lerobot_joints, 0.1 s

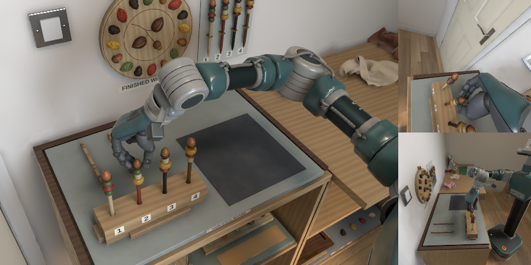R joints 98 30 -78 96 73 -84 51, 580 0 205, -7 -1 -100, 96 27 -7, 17, tips 15 28 125, 24 60 125, 6 60 125, -10 42 58, -22 41 52. Torso joints 578. Base. Camera 224 427 785, 33 -66 -67, -87 -49 5
{"j1.pos": 97.9, "j2.pos": 29.9, "j3.pos": -78.4, "j4.pos": 96.4, "j5.pos": 73.1, "j6.pos": -83.5, "j7.pos": 50.6, "grip.pos": 18, "thumb_x.pos": 14.5, "thumb_y.pos": 28.0, "thumb_z.pos": 124.9, "index_x.pos": 23.6, "index_y.pos": 60.4, "index_z.pos": 125.1, "middle_x.pos": 5.6, "middle_y.pos": 60.5, "middle_z.pos": 125.5, "ring_x.pos": -10.5, "ring_y.pos": 42.3, "ring_z.pos": 57.9, "little_x.pos": -21.8, "little_y.pos": 41.2, "little_z.pos": 52.5, "t1.pos": 578.1, "forward.pos": 0.0, "left.pos": 0.0, "turn_left.pos": 0.0}

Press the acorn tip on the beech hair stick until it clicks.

{"j1.pos": 98.0, "j2.pos": 29.9, "j3.pos": -78.3, "j4.pos": 96.4, "j5.pos": 73.1, "j6.pos": -83.5, "j7.pos": 50.6, "grip.pos": 26, "thumb_x.pos": 14.5, "thumb_y.pos": 27.0, "thumb_z.pos": 124.9, "index_x.pos": 23.7, "index_y.pos": 65.3, "index_z.pos": 125.1, "middle_x.pos": 5.6, "middle_y.pos": 66.4, "middle_z.pos": 125.5, "ring_x.pos": -10.5, "ring_y.pos": 41.3, "ring_z.pos": 61.9, "little_x.pos": -21.8, "little_y.pos": 40.2, "little_z.pos": 56.5, "t1.pos": 578.1, "forward.pos": 0.0, "left.pos": -0.2, "turn_left.pos": 0.0}
